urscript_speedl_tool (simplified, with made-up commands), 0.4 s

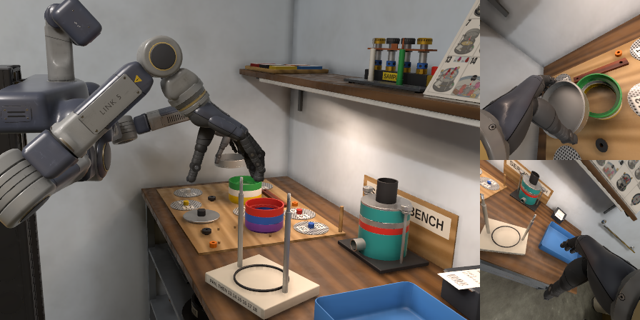R -25 233 848, 0 100 0, 97 0 25, 96, tips 15 -12 123, 21 106 124, 4 106 125, -13 107 122, -28 104 102. L -26 434 1793, 0 100 0, -79 0 -61, 96, tips 16 18 120, 21 -115 119, 4 -113 122, -13 -110 120, -28 -101 104. Base. Camera 589, 0 24 97, 100 -2 0

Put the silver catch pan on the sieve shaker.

right: speedl(in_tool([0.000, 0.000, 0.000, 0.00, 0.00, 0.00]), a=5)
right: rq_move(0)
right: set_thumb([0.000, 0.000, 0.000])
right: set_index([0.000, 0.000, 0.000])
right: set_middle([0.000, 0.000, 0.000])
right: set_ring([0.000, 0.000, 0.000])
right: set_little([0.000, 0.000, 0.000])
left: speedl(in_tool([0.234, 0.036, -0.057, -0.01, -0.01, 0.56]), a=5)
left: rq_move(0)
left: set_thumb([0.000, 0.000, 0.000])
left: set_index([0.000, 0.000, 0.000])
left: set_middle([0.000, 0.000, 0.000])
left: set_ring([0.000, 0.000, 0.000])
left: set_little([0.000, 0.000, 0.000])
set_base([0.000, 0.000, 0.000])
